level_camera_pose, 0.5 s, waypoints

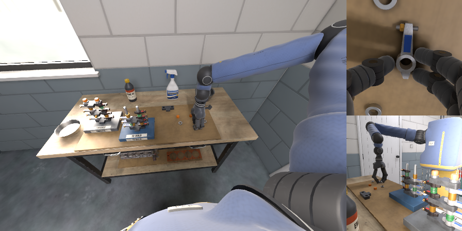R 155 623 521, -1 100 -1, 21 0 -98, 25, tips 0 -25 176, 15 23 178, -15 23 178. Base. Head -15 45. Camera 656, 0 71 70, 100 0 0
R539656380499600499521500402025t500500500i500500500m500500500 B500500500 E500500

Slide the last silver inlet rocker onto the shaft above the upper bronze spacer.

R539656380499600500521500402004t500505500i500495500m500494499
